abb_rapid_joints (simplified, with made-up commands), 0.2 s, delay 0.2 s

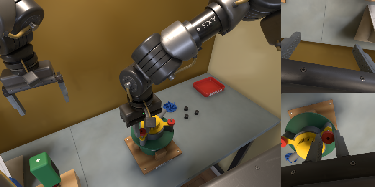R joints 136 -16 -115 98 -44 38 -155, 401 99 976, 0 1 -100, -9 100 1, 25. L joints 143 29 -136 89 -77 44 136, 533 343 1086, 0 0 -100, 0 100 0, 110. Torso joints 624. Camera 70 231 1432, 71 -29 -65, -41 -91 -4
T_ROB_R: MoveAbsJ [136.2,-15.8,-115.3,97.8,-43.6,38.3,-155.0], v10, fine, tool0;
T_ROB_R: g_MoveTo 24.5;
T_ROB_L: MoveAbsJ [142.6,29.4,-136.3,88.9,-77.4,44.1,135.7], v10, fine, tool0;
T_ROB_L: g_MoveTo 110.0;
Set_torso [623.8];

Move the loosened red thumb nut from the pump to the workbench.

T_ROB_R: MoveAbsJ [138.1,-9.2,-114.5,97.7,-48.9,42.6,-143.1], v200, fine, tool0;
T_ROB_R: g_MoveTo 0.4;
T_ROB_L: MoveAbsJ [142.4,29.1,-136.3,88.6,-77.4,44.2,135.6], v10, fine, tool0;
